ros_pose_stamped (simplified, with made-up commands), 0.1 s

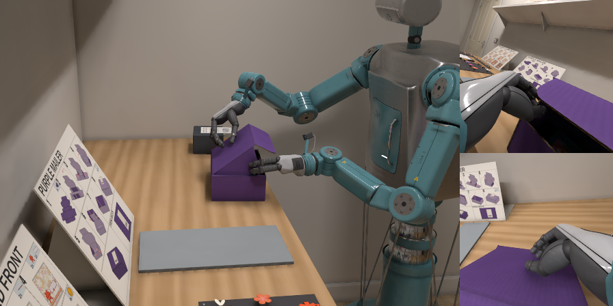R 607 -87 137, -3 70 -72, 94 -21 -25, 17, tips 17 31 124, 21 63 126, 4 63 125. L 543 58 104, 88 -39 -27, -46 -84 -29, 7, tips 16 -35 124, 22 -60 125, 5 -55 124. Base. Camera 826 1451 627, -14 -94 -32, -99 14 2
right_pose: {position: {x: 0.6068, y: -0.0874, z: 0.1369}, orientation: {x: -0.751, y: -0.542, z: -0.205, w: 0.315}}
right_gripper: {position: 0.0170}
right_thumb: {thumb_x: 0.0166, thumb_y: 0.0312, thumb_z: 0.1240}
right_index: {index_x: 0.0211, index_y: 0.0633, index_z: 0.1255}
right_middle: {middle_x: 0.0043, middle_y: 0.0631, middle_z: 0.1253}
left_pose: {position: {x: 0.5434, y: 0.0580, z: 0.1036}, orientation: {x: 0.746, y: -0.278, z: 0.604, w: 0.033}}
left_gripper: {position: 0.0069}
left_thumb: {thumb_x: 0.0158, thumb_y: -0.0353, thumb_z: 0.1240}
left_index: {index_x: 0.0225, index_y: -0.0596, index_z: 0.1255}
left_middle: {middle_x: 0.0048, middle_y: -0.0549, middle_z: 0.1238}
base: {forward: 0.0000, left: 0.0000, turn_left: 0.000}

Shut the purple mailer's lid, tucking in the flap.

right_pose: {position: {x: 0.6049, y: -0.0893, z: 0.1369}, orientation: {x: -0.754, y: -0.538, z: -0.206, w: 0.315}}
right_gripper: {position: 0.0174}
right_thumb: {thumb_x: 0.0152, thumb_y: 0.0300, thumb_z: 0.1240}
right_index: {index_x: 0.0214, index_y: 0.0625, index_z: 0.1255}
right_middle: {middle_x: 0.0043, middle_y: 0.0630, middle_z: 0.1254}
left_pose: {position: {x: 0.5214, y: 0.0601, z: 0.1046}, orientation: {x: 0.746, y: -0.278, z: 0.604, w: 0.033}}
left_gripper: {position: 0.0267}
left_thumb: {thumb_x: 0.0150, thumb_y: -0.0257, thumb_z: 0.1245}
left_index: {index_x: 0.0215, index_y: -0.0686, index_z: 0.1245}
left_middle: {middle_x: 0.0048, middle_y: -0.0664, middle_z: 0.1248}
